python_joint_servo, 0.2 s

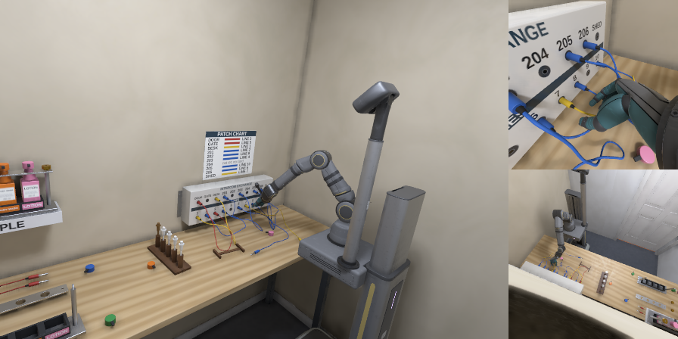R joints -13 34 7 106 97 -35 5, 586 86 131, 62 29 -73, 19 -96 -22, 16, tips 12 20 105, 13 59 105, 6 37 62. Torso joints 579. Base. Camera -524 1197 777, 69 -67 -26, -67 -74 11
arm.servo_j([-0.227, 0.599, 0.127, 1.845, 1.700, -0.618, 0.084])
arm.gripper.move(0.016)
arm.move_thumb(0.012, 0.020, 0.105)
arm.move_index(0.013, 0.059, 0.105)
arm.move_middle(0.006, 0.037, 0.062)
torso.move(0.579)
base.move(0.000, 0.000, 0.000)

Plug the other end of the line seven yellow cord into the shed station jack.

arm.servo_j([-0.146, 0.429, 0.124, 2.018, 1.586, -0.392, -0.156])
arm.gripper.move(0.015)
arm.move_middle(0.005, 0.036, 0.062)
